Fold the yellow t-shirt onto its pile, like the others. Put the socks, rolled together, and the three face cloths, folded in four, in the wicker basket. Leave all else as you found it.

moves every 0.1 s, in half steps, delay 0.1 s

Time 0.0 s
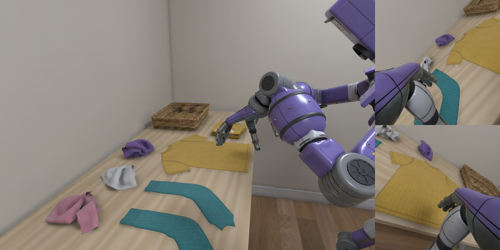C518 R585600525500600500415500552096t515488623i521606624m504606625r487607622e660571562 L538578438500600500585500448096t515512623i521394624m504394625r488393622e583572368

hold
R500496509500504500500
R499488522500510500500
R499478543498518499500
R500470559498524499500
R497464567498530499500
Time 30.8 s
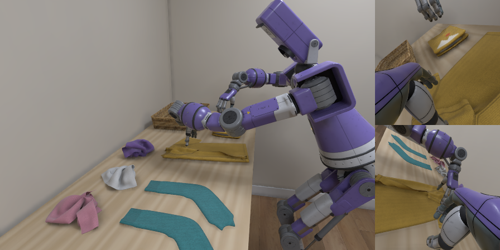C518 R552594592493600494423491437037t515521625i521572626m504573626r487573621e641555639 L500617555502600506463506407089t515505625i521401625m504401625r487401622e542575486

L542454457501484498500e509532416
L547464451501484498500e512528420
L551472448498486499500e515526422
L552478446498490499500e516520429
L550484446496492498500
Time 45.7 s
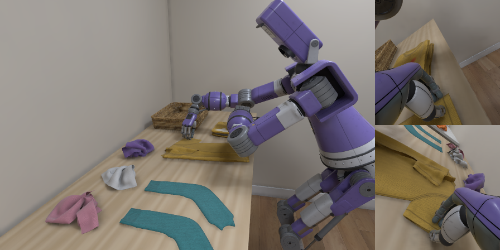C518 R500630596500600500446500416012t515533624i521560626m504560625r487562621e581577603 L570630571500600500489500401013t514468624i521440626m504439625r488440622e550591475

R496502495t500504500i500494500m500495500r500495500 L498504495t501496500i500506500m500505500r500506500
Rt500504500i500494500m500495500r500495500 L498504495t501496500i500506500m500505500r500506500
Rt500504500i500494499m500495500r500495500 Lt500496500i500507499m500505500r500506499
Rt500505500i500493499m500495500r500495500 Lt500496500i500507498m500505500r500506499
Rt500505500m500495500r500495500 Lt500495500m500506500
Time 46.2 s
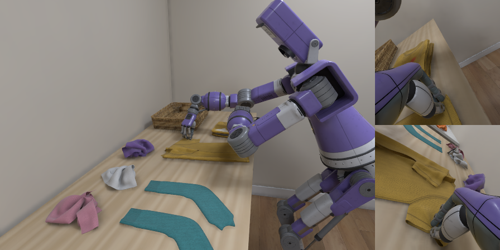C518 R499630595500600500446500416000t515538624i521552626m504553625r487555621e580577602 L569630570500600500489500401001t515463624i521448626m504447626r487449622e550591474

Rt500506500m500495500r500495500 Lt500494500m500506500
Rt500507499r500495500 Lt501497499i500501500m500502499
Rt500508499 Lt502482493i499509496m501506496
Rt502517494i499492497m501496498 Lt504467484i498518491m501510494
Rt504531485i498483492m501491495 Lt506460477i497523488m502513493
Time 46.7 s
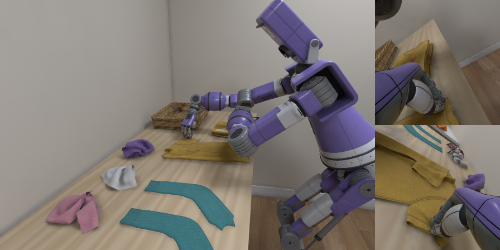C518 R499630595500600500446500416000t514541626i521550625m504547626r487547622e580577602 L569630570500600500489500401000t515460625i521452625m504451626r487453621e550591474

Rt506544475i496474486m502488492 Lm502513493
Rt507540477m502489493 Li497523487
Lt508465479i497521488
Rt507535479i496475487
hold
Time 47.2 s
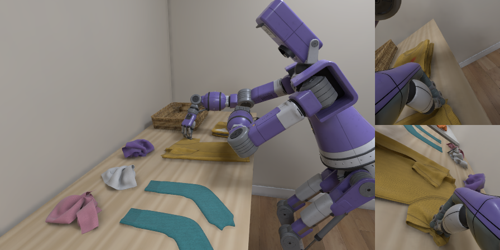C518 R499631595500600500446500416000t514550623i522549625m504546625r487547622e580577602 L569631570500600500489500401000t513454623i521455624m504452625r487453621e550591474

L501502498500502500500m501513493
R504498502500502500500 L501500498
R507494504500504500500 L504496497500504500500
R510492510500508500500 L507494495500506500500
R516490513500510500500 L509492491500506500500
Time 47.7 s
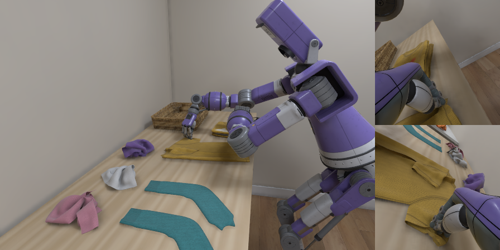C518 R500630596500600500445500417000t514550623i522549625m504546625r487547622e581578603 L570630570500600500487500401000t513454623i521455624m504451625r487453621e549591474

R519492515500512500500 L509492491498508499500
R519494515500512500500 L511496492498508499500t508469481
R520496518500512500500 L511498492500508500500
R520498518498512499500 L509500491500508500500m502515492
R521500516497512501500 L509500491500508500500
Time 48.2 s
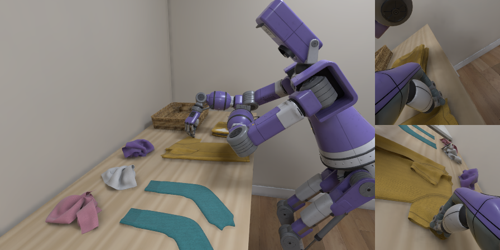C518 R504628600500600501436501423000t514550623i522549625m504546625r487547622e589582609 L572629568500600500480500402000t512451622i521456624m504450626r487453621e549590473

R521500516499510502500 L507500492500506500500
R516500516500508500500 L506500494500506500500t508469481
R510500510500506500500t501494501i499501500m500504500r500504500 L505500496m503514492
R504500505
R502500501
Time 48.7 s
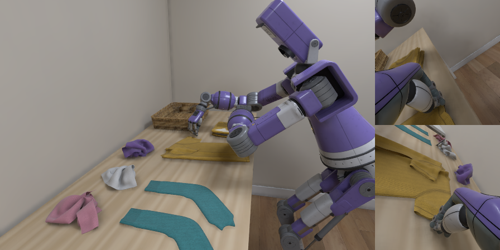C518 R509628603500600500430500429000t514549623i522550626m504547625r487548621e596584614 L574629566500600500475500403000t512451622i521456623m503451626r487453621e548590472

Rt502509496i498490496m501499499
Rt503514494i498488495m500498499
Rt502509496i499491497m500499500
Rt501501499i500495499m499501501
Rt501496500i500498499m499502501
Rt500496500i500498499m499503501
Rt500498500
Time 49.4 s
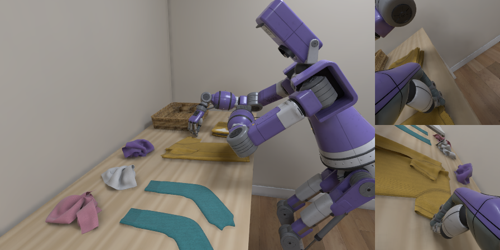C518 R509628604500600500430500429000t514546622i522552626m503548625r487551622e596584614 L574629566500600500475500403000t512451622i521456623m504451626r487453621e548590472

Rt500499500
Lt502507502i500494502m500499499r500496500
R500496500t500497500i500499500m499503501r500502500 L500496500t501508503i501492503m500497500r500495501
R498490499500498500500t500488502i501508502m498511502r500510501 L500490500t501515502i502486503m499490501r500488501
R493484496500496500500t500477502i500520502m499521502r500518501 L497484501500498500500t501524502i502479502m500482500r500485501
R486482488500492500500t501475501i501522500m500518500r500521500 L495480502500496500500t501525501i501478501m499482499r500484500
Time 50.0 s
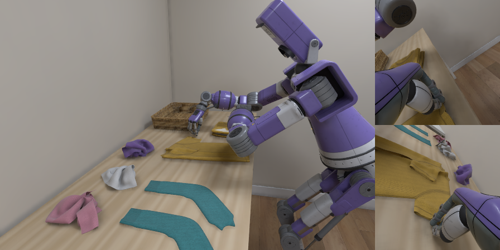C518 R509627603500600500430500428003t514539623i523556627m501557626r487557622e596584614 L574627566500600500475500403000t512459623i522446626m503444627r487444622e548590472

R480482482500488500500i499515499m501513500 L492480502500494500500t501515500i500484500m501487499
R476488478500486500500t501492500i499507498m502507499 L489486503500492500500i499493499r500491499
R474494477501486498500t500498500 L486492504500490500500r500495500
R473498474501488498500 L486496504500490500500e496494500
R474498477500490500500t500501500i499500500 L486498504500490500500r500499500
